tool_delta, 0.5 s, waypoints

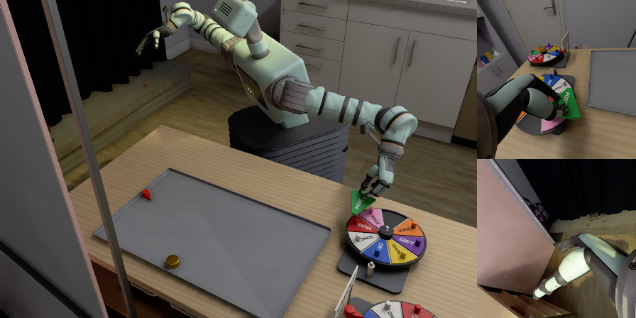R -368 670 1642, -27 42 -87, -84 34 42, 81, tips 13 -10 103, 18 89 104, 3 90 105. L 315 768 884, -53 85 0, -16 -10 98, 1, tips 15 -29 104, 15 -48 106, 6 -38 53. Base. Camera 881, -1 59 81, 100 2 0

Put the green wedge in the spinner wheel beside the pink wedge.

R500500500 L424480467501499497499t502486495i501515494m500500500 B500500500
